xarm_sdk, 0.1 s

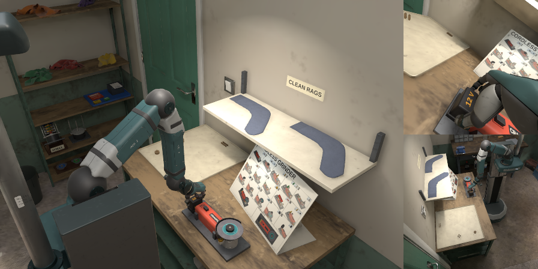R 183 -451 70, 16 -2 -99, 2 -100 2, 42, tips 15 7 124, 16 86 125, 6 42 71. Base. Camera -791 137 1139, 71 -46 -54, -56 -83 -2
arm.set_servo_cartesian([183.1, -451.1, 69.9, 178.8, -8.9, 1.3])
arm.set_gripper_position(371)
arm.move_thumb(15.2, 7.4, 123.9)
arm.move_index(15.5, 86.1, 125.4)
arm.move_middle(6.1, 42.5, 71.4)
base.move(0.0, 0.0, 0.0)

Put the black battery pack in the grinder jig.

arm.set_servo_cartesian([183.1, -451.2, 72.8, 178.8, -8.9, 1.3])
arm.set_gripper_position(364)
arm.move_thumb(15.1, 8.0, 123.9)
arm.move_index(15.4, 85.2, 125.5)
arm.move_middle(6.1, 43.3, 73.0)
base.move(-0.1, 0.0, 0.0)
